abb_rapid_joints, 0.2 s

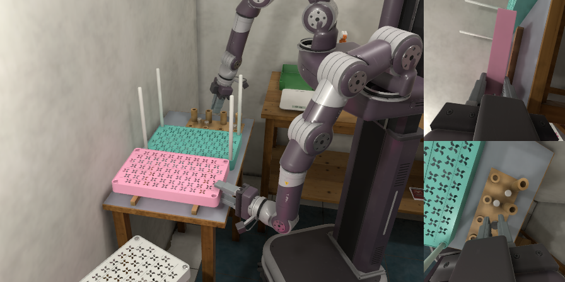R joints 37 23 86 55 -65 -2 23, 361 -405 94, 24 -14 -96, 7 -98 17, 17. L joints 11 103 38 36 -61 -90 -86, 478 72 56, 64 -76 2, 0 -2 -100, 34. Torso joints 798. Base. Camera 738 990 819, -21 -83 -52, -97 25 -1
T_ROB_R: MoveAbsJ [36.9,23.4,86.5,54.6,-64.7,-2.0,22.9], vmax, fine, tool0;
T_ROB_R: g_MoveTo 17.5;
T_ROB_L: MoveAbsJ [11.1,102.8,37.8,36.4,-61.0,-89.5,-86.5], vmax, fine, tool0;
T_ROB_L: g_MoveTo 34.2;
Set_torso [798.5];
Set_base [0.0,0.0,0.0];

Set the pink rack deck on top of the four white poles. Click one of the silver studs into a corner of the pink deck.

T_ROB_R: MoveAbsJ [32.5,12.1,96.0,50.8,-62.4,7.4,24.0], vmax, fine, tool0;
T_ROB_R: g_MoveTo 0.2;
T_ROB_L: MoveAbsJ [11.0,88.8,46.2,45.5,-60.9,-91.9,-90.0], vmax, fine, tool0;
T_ROB_L: g_MoveTo 0.4;
